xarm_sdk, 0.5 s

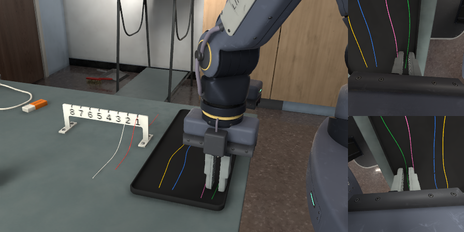R 349 -77 866, 0 -1 -100, 98 -19 0, 11. L 343 110 866, 0 0 -100, -100 7 0, 11. Base. Camera 287 592 1215, 24 -87 -43, -96 -28 2
right.set_servo_cartesian([349.2, -77.3, 866.4, -179.9, 0.3, 78.9])
right.set_gripper_position(83)
left.set_servo_cartesian([343.1, 110.0, 866.0, 179.8, -0.3, -94.1])
left.set_gripper_position(84)
base.move(0.0, 0.0, 0.0)

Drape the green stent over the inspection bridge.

right.set_servo_cartesian([349.1, -77.3, 867.4, -179.9, 0.3, 78.8])
right.set_gripper_position(44)
left.set_servo_cartesian([343.1, 110.0, 867.4, 179.7, -0.3, -94.1])
left.set_gripper_position(45)
base.move(0.2, -0.2, 0.0)
